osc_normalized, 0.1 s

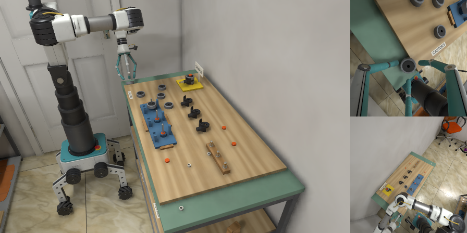R 373 76 50, 0 -45 -89, -86 -45 23, 61, tips 0 -37 200, 32 18 199, -32 18 199. Base. Camera 256 -1400 782, 22 78 -59, 96 -29 -3

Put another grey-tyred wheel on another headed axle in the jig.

[0.005, -0.018, -0.037, -0.007, -0.010, 0.000, 0.30, 0.000, 0.000, 0.000, 0.000, 0.000, 0.000, 0.000, 0.000, 0.000, 0.000, 0.000, 0.000]
